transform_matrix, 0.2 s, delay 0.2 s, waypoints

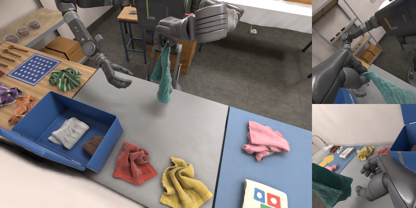R 533 -35 1002, -19 89 -40, 98 21 0, 33, tips 15 23 124, 21 71 125, 4 71 125, -13 71 122, -27 73 110. L 493 124 1181, -21 -27 -94, 56 75 -34, 0, tips 14 -39 125, 19 -52 126, 5 -51 126, -13 -48 121, -27 -49 109. Base. Camera 969 207 1514, -53 -14 -84, -25 97 0
right matrix: -0.086 0.978 -0.190 0.533 0.395 0.209 0.895 -0.035 0.915 0.002 -0.404 1.002; gripper: 0.033; thumb: 0.015 0.023 0.124; index: 0.021 0.071 0.125; middle: 0.004 0.071 0.125; ring: -0.013 0.071 0.122; little: -0.027 0.073 0.110
left matrix: -0.800 0.562 -0.208 0.493 0.599 0.752 -0.275 0.124 0.002 -0.345 -0.939 1.181; gripper: 0.000; thumb: 0.014 -0.039 0.125; index: 0.019 -0.052 0.126; middle: 0.005 -0.051 0.126; ring: -0.013 -0.048 0.121; little: -0.027 -0.049 0.109
base: 0.000 0.000 0.000

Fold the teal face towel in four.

right matrix: -0.086 0.978 -0.190 0.529 0.395 0.209 0.895 -0.029 0.915 0.002 -0.404 1.002; index: 0.021 0.072 0.125; middle: 0.004 0.070 0.125; ring: -0.012 0.070 0.122; little: -0.028 0.073 0.110
left matrix: -0.804 0.557 -0.207 0.493 0.595 0.755 -0.275 0.124 0.003 -0.345 -0.939 1.181; thumb: 0.018 -0.064 0.115; index: 0.020 -0.038 0.120; middle: 0.005 -0.043 0.122; ring: -0.013 -0.047 0.121
base: -0.001 0.000 0.000
